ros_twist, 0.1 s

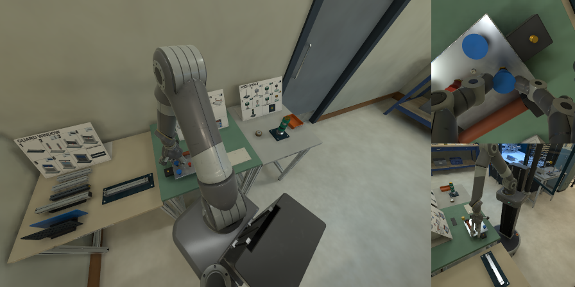R 481 -44 94, 2 3 -100, 90 43 3, 23, tips 0 -24 175, 30 99 175, 0 23 177, -30 95 176. Base. Head -45 53. Camera -8 103 885, 42 -43 -80, -71 -70 0

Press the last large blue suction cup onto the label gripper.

twist: {linear: {x: -0.004, y: 0.004, z: -0.022}, angular: {x: 0.00, y: 0.00, z: 0.00}}
gripper: {position: 0.008}
thumb: {thumb_x: 0.000, thumb_y: 0.000, thumb_z: 0.000}
index: {index_x: 0.000, index_y: 0.000, index_z: 0.000}
middle: {middle_x: 0.000, middle_y: 0.000, middle_z: 0.000}
ring: {ring_x: 0.000, ring_y: 0.000, ring_z: 0.000}
cmd_vel: {linear: {x: 0.000, y: 0.000}, angular: {z: 0.00}}
head: {pan: 0.00, tilt: 0.00}
